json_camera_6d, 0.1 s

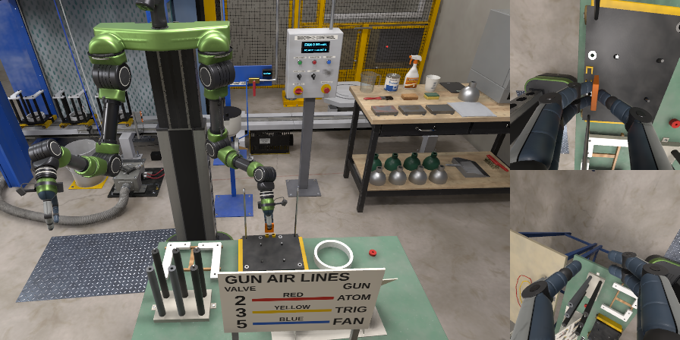R -675 173 1156, -3 97 25, -41 -24 88, 38, tips 0 -28 145, 12 27 146, -12 27 146. L 64 244 1561, 9 82 56, 3 56 -83, 2, tips 0 10 145, 12 -10 147, -12 -10 146. Base. Camera 1221, -2 -83 -56
{"right": {"position": [-0.675, 0.173, 1.156], "rotation": [-0.910, 0.080, -0.407, -0.414, -0.238, 0.879], "gripper": 0.038, "thumb": [0.000, -0.028, 0.145], "index": [0.012, 0.027, 0.146], "middle": [-0.012, 0.027, 0.146]}, "left": {"position": [0.064, 0.244, 1.561], "rotation": [0.996, -0.088, -0.022, 0.031, 0.559, -0.828], "gripper": 0.002, "thumb": [0.000, 0.010, 0.145], "index": [0.012, -0.010, 0.147], "middle": [-0.012, -0.010, 0.146]}, "base": [0.000, 0.000, 0.000]}

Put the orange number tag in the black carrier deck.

{"right": {"position": [-0.675, 0.173, 1.156], "rotation": [-0.910, 0.080, -0.406, -0.413, -0.239, 0.879], "gripper": 0.038, "thumb": [0.000, -0.028, 0.146], "index": [0.012, 0.027, 0.146], "middle": [-0.012, 0.027, 0.146]}, "left": {"position": [0.062, 0.253, 1.581], "rotation": [0.996, -0.092, -0.017, 0.037, 0.560, -0.828], "gripper": 0.000, "thumb": [0.000, -0.004, 0.139], "index": [0.012, 0.004, 0.141], "middle": [-0.012, 0.003, 0.141]}, "base": [0.000, 0.000, 0.000]}
